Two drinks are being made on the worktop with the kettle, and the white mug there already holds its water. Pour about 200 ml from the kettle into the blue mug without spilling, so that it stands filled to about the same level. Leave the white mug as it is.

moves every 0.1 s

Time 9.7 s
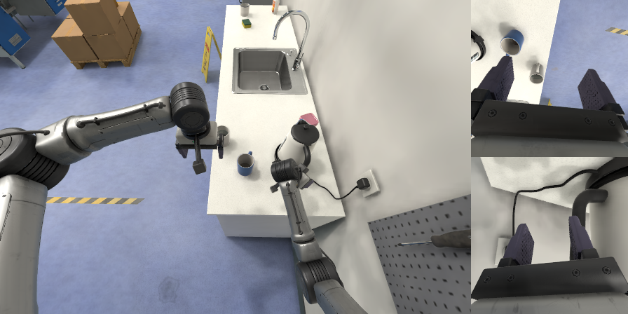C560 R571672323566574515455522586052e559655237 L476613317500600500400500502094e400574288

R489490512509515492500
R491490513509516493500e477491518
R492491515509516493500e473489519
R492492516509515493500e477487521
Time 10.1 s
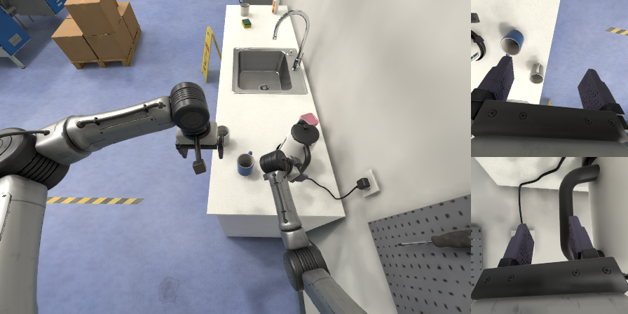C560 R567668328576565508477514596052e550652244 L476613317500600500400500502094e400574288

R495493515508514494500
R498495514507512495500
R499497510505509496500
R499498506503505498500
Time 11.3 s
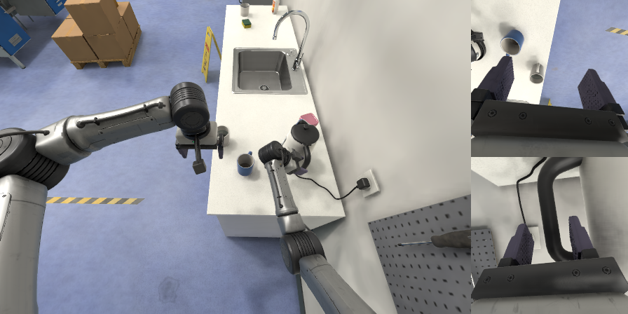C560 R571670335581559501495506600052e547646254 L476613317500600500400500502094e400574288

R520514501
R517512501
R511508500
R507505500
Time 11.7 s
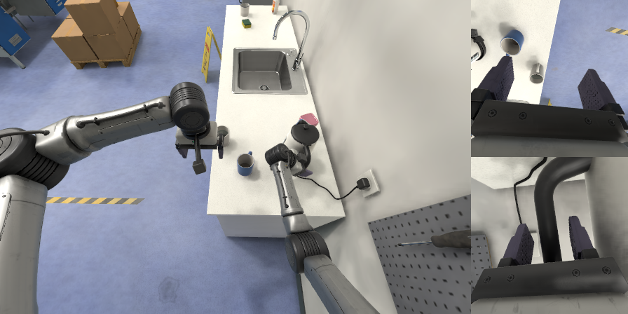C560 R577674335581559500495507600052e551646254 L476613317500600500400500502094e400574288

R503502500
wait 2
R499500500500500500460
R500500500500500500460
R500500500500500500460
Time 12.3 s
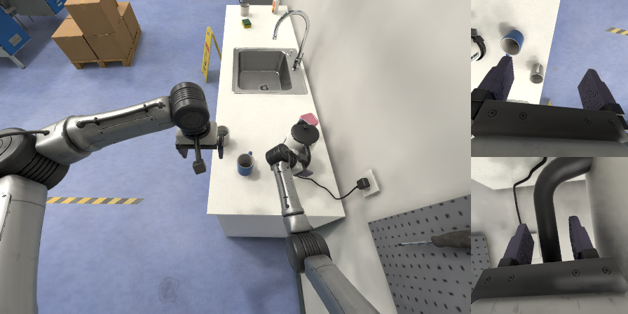C560 R578675335581559500495506600052e551646254 L476613317500600500400500502094e400574288

hold
hold
R500500500500500500460
R500500500500500500466
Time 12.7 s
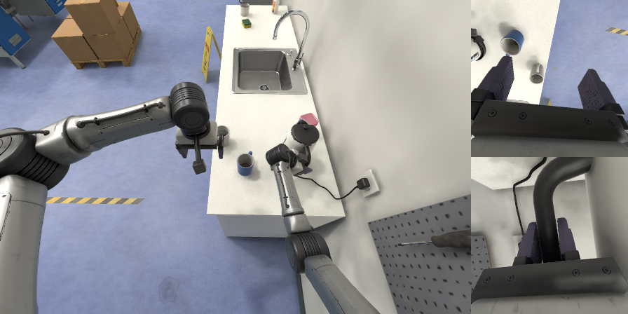C560 R578675335581559500495506600025e551646254 L476613317500600500400500502094e400574288

hold
hold
hold
hold
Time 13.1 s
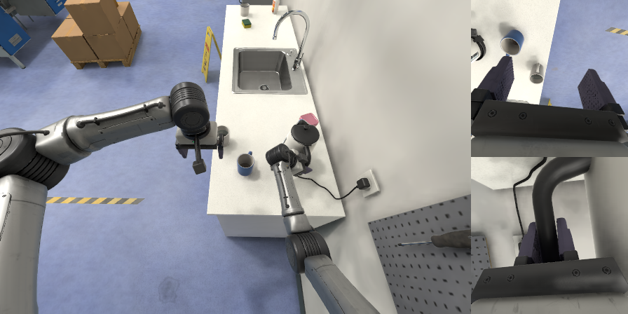C560 R578675335581559500495506600023e551646254 L476613317500600500400500502094e400574288

hold
R500498500501500500500
R500495500502500500500
R500489501503500500500
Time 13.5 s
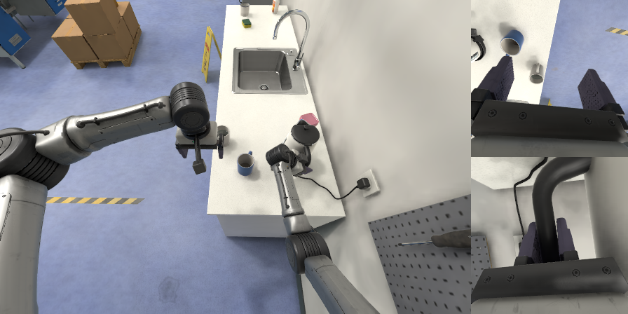C560 R578674335581559500495507600023e551646254 L476613317500600500400500502094e400574288

R500481502505500500500
R500472504
R500466504
R499463503
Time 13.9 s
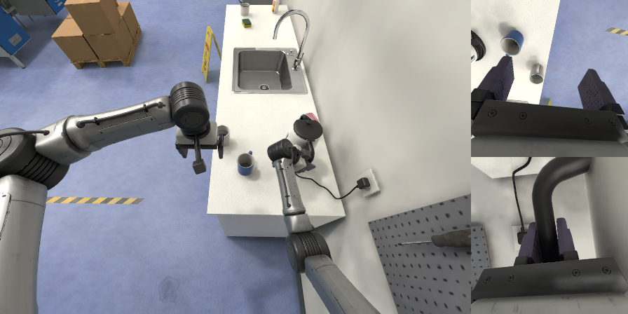C560 R578665335580559500495507600023e551646254 L476613317500600500400500502094e400574288

R499465503
R499473503e493500499
R500482503e490501498
R499490502e493501497
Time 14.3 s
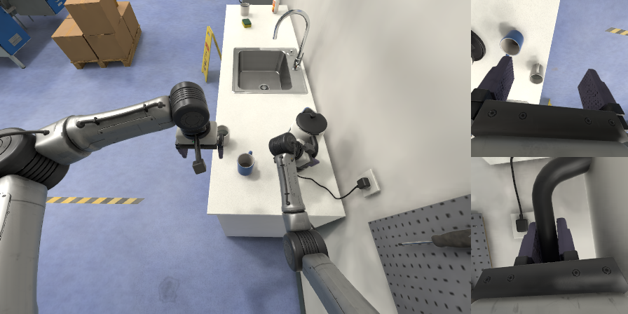C560 R578656335581559500495507600023e549645255 L476613317500600500400500502094e400574288

Re498501497
hold
hold
R500495502505498500500
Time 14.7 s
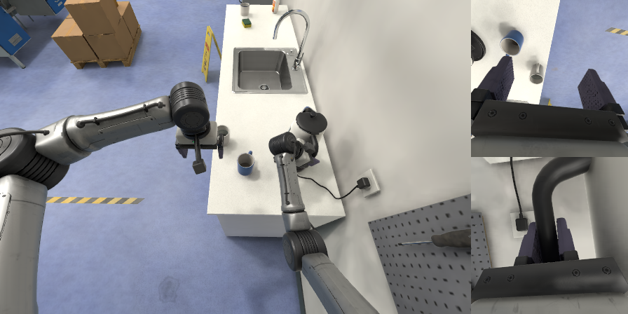C560 R578656335581559500495507600023e549645256 L476613317500600500400500502094e400574288

R500493503505496500500
R499491503504492500500
R499489503502488500500
R499487503499485499500
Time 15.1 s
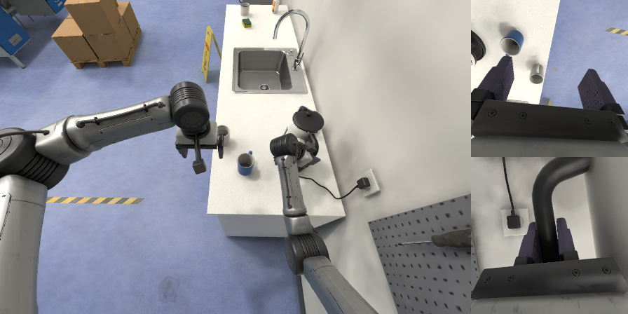C560 R577653335579560510480510598023e550646253 L476613317500600500400500502094e400574288

R500485503498484498500
R500485504497485498500
R499486504497484499500
R497487505497484498500
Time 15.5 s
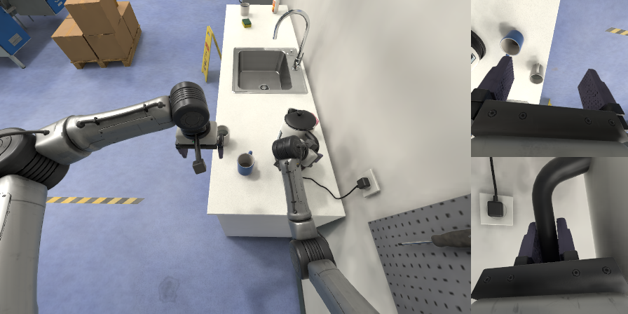C560 R577649336578559520461521590023e554648251 L476613317500600500400500502094e400574288

R496486505498484498500
R495486506497485497500
R495487506497484497500
R494488506497484497500
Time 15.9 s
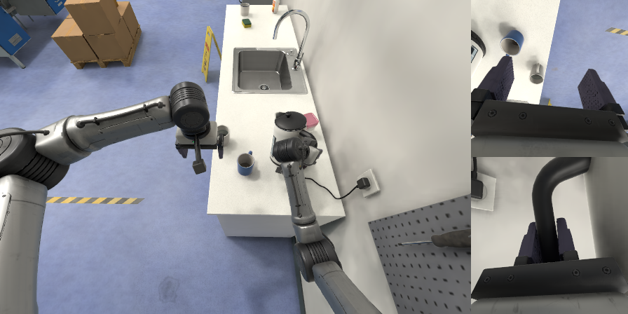C560 R576645338575558532443532575023e558649250 L476613317500600500400500502094e400574288

R494488506497484497500
R494488506497485496500
R493489506497485495500
R493490506497485495500
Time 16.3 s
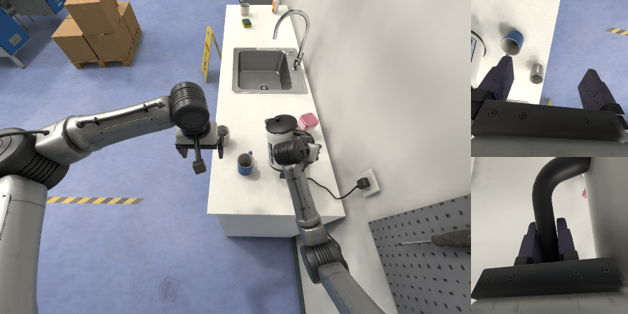C560 R573641340571555545430546554023e563650249 L476613317500600500400500502094e400574288

R492491506496485495500
R492491507497485495500
R491491507497485494500e514499499
R491493507497485493500
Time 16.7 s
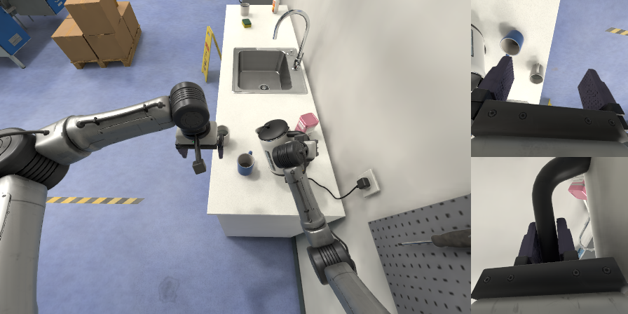C560 R569639342565551556426558533023e568649249 L476613317500600500400500502094e400574288

R492493507497485492500
R492494507498486492500
R491495507497486492500
R491496506497486491500
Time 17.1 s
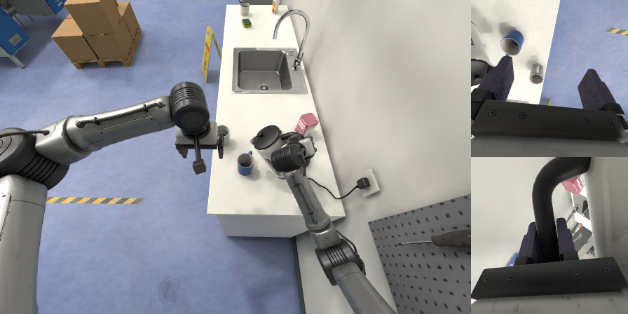C560 R566638345560546566431571514023e574648248 L476613317500600500400500502094e400574288

R491496506498487490500
R492496507498488489500
R492496507498490488500
R494496505498493490500
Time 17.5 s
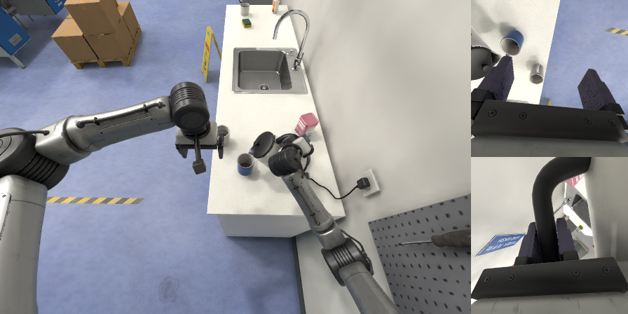C560 R563638347556537574444583501023e578647249 L476613317500600500400500502094e400574288

R496496503499497492500
R498496502499499495500
R499496501500500497500
R500497501500500499500
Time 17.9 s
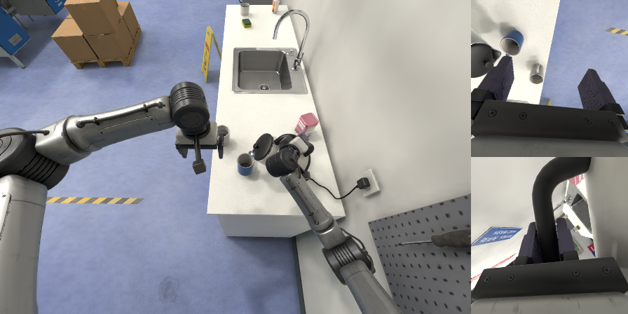C560 R562637348558533574451587499023e579646249 L476613317500600500400500502094e400574288

hold
hold
hold
hold
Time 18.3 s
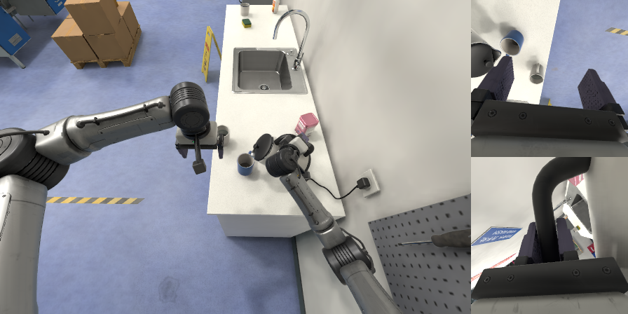C560 R562637348558533574451587499023e579646249 L476613317500600500400500502094e400574288

R500497500500500500500
R497497500500500498500
R493499501500500496500
R488500502500500494500
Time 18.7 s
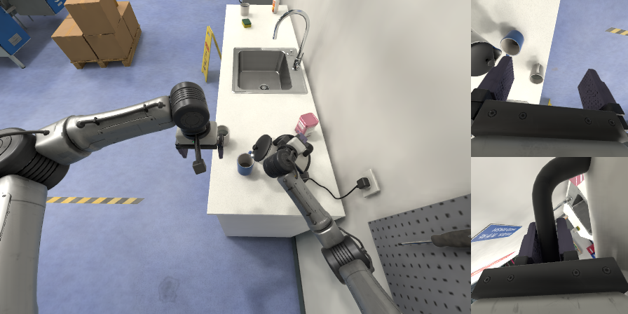C560 R561638348559531574455589499023e579646250 L476613317500600500400500502094e400574288

R484501503499500491500
R483500503499500490500
R484500502499500491500
R487499502499500493500
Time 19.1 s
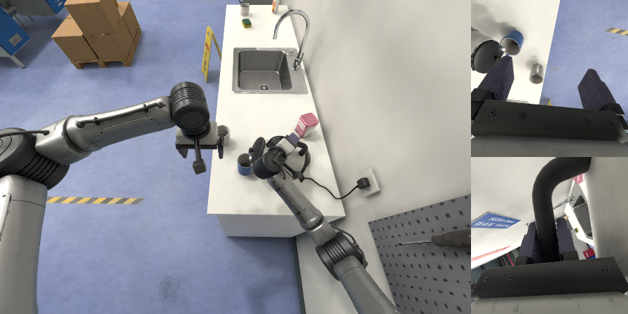C560 R554639349564523574469595498023e575646252 L476613317500600500400500502094e400574288

R490497502499500494500
R493496502499500495500
R495496501499500496500
R496496501500500496500
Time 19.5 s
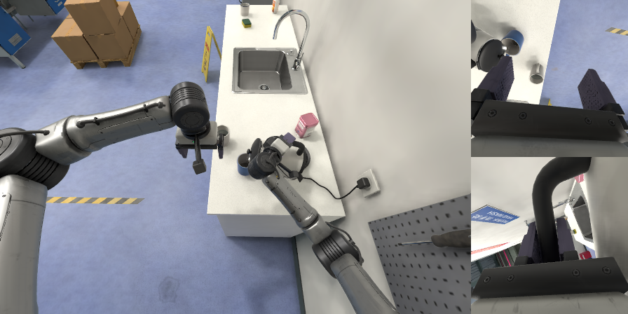C560 R551639349565520573475597497023e572645254 L476613317500600500400500502094e400574288

R496495501500500496500
R496494502500500496500
R496493501499500497500
R496493501500500497500
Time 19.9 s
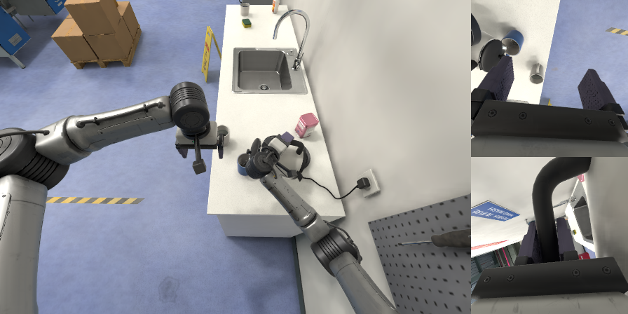C560 R549638349566517573479598496023e571645255 L476613317500600500400500502094e400574288

R496494501500499497500
R496494502500499496500
R496494502499500496500e500496505
R496494502500500496500e500496505
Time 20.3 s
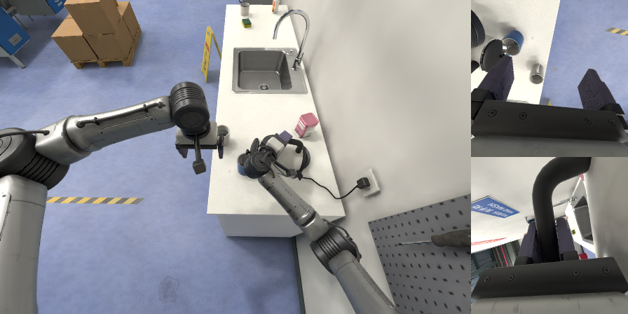C560 R547636349566515574483598495023e571644256 L476613317500600500400500502094e400574288

R496494501500500496500e499497504
R496495501500500496500e498499503
R496494501e498499503
R497494502500500497500e498498503
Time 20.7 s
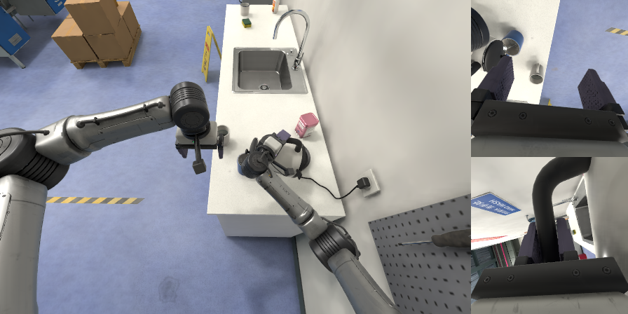C560 R546635349567513574486599496023e570643257 L476613317500600500400500502094e400574288

R497494501500500496500e498498503
R497495501500500496500e499498502
R497496501500500497500e499498502
R497495501e499498502
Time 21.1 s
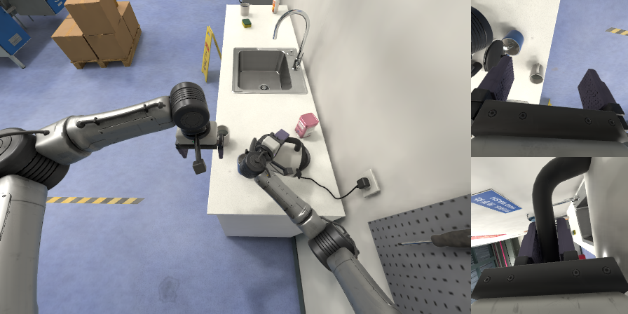C560 R545635350567510574489599496023e569643258 L476613317500600500400500502094e400574288

R498496501500500497500
R499496501
hold
hold
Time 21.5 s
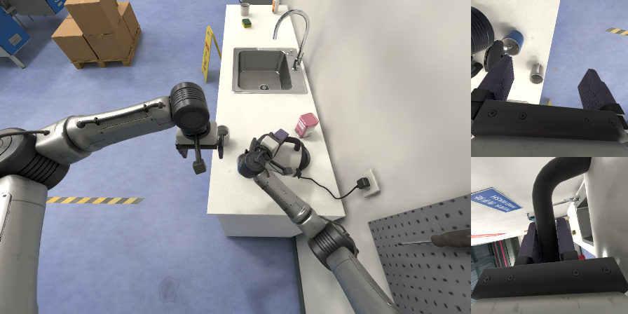C560 R544634350567510574491599496023e569643258 L476613317500600500400500502094e400574288

hold
hold
R500497502
hold
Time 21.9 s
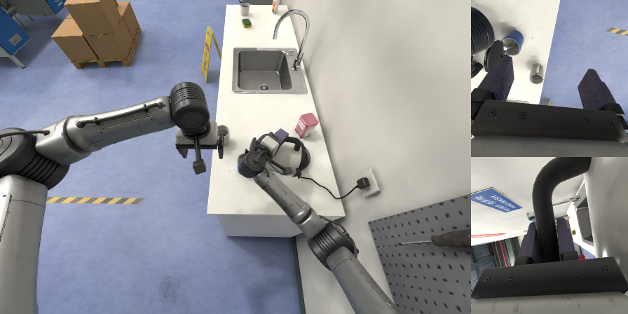C560 R544634350567510573491599496023e569643258 L476613317500600500400500502094e400574288

hold
R501497501
hold
hold
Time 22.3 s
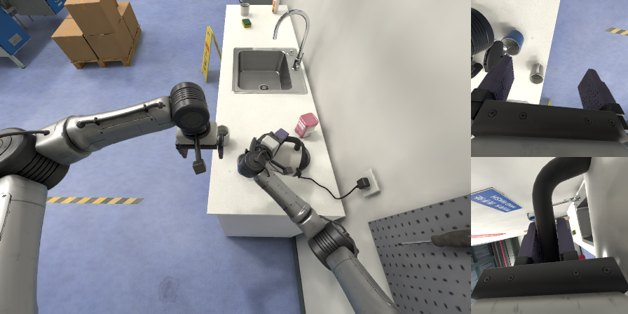C560 R544634350567510573491599496023e569643258 L476613317500600500400500502094e400574288

hold
hold
hold
hold
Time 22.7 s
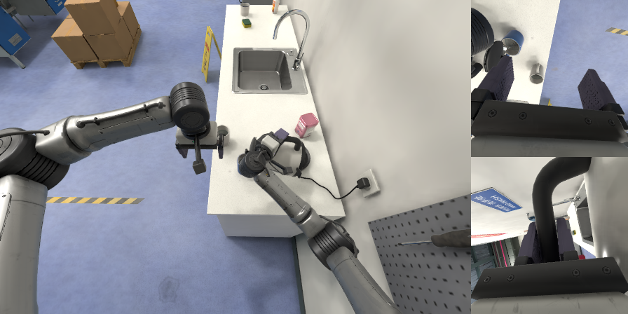C560 R544634350567510574491599496023e569643258 L476613317500600500400500502094e400574288

hold
hold
hold
hold
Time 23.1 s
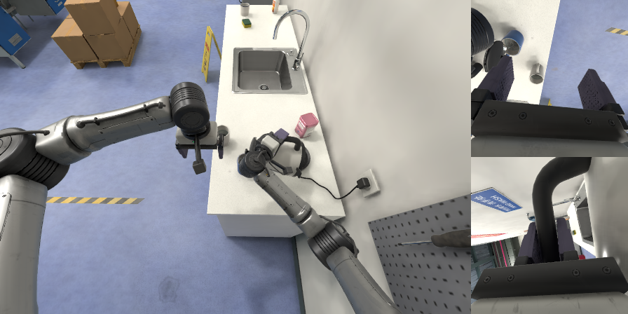C560 R544634350567510574491599496023e569643258 L476613317500600500400500502094e400574288

hold
hold
R505500500500500501500
R510503499500500505500
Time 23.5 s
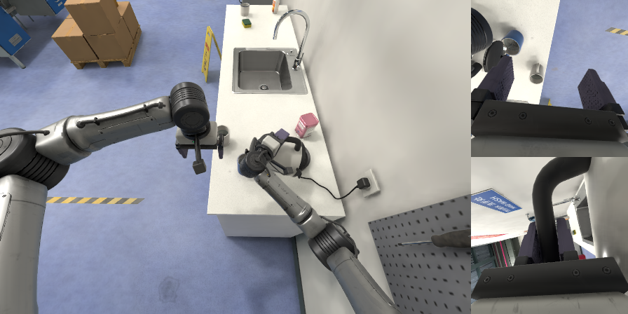C560 R545634350567510574490599496023e569643258 L476613317500600500400500502094e400574288

R519507498501500510500
R524508498502500514500
R528506497502500516500
R527500497502501516500
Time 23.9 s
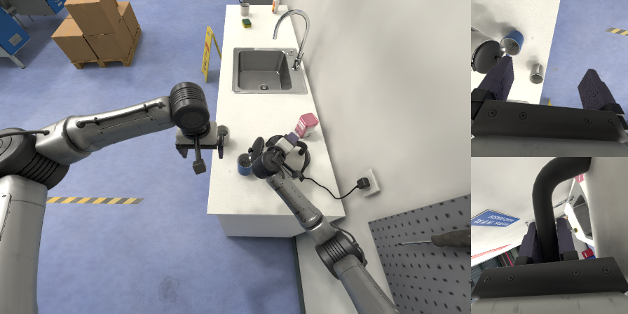C560 R555638349563524574466594498023e575645253 L476613317500600500400500502094e400574288

R524496498502501517500
R521495498503502517500
R516496496503504517500
R512497496503507516500e499503496
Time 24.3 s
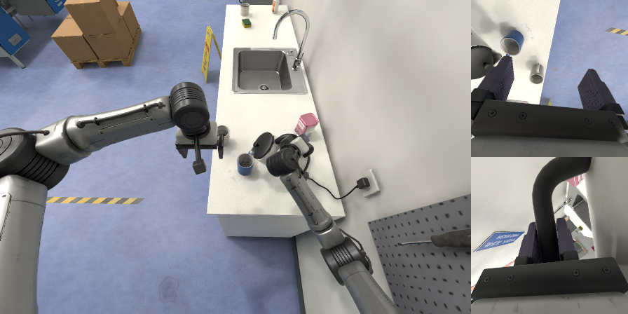C560 R563638347558537573444583502023e578647249 L476613317500600500400500502094e400574288

R509498495503510516500e494503498
R509498495504512515500
R508499495504513514500
R508499495505514513500
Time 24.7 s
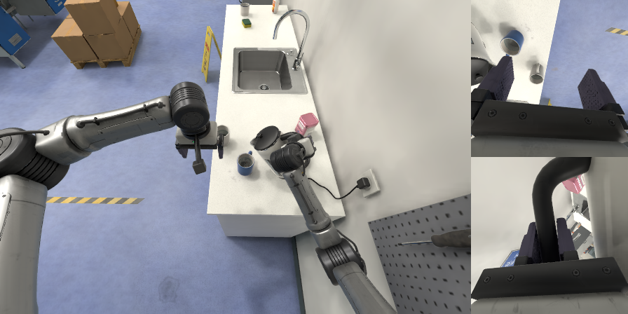C560 R567638345562545564431570517023e574648249 L476613317500600500400500502094e400574288

R508499495505514513500
R508499494506514513500
R508500494506515513500
R507502495507515512500
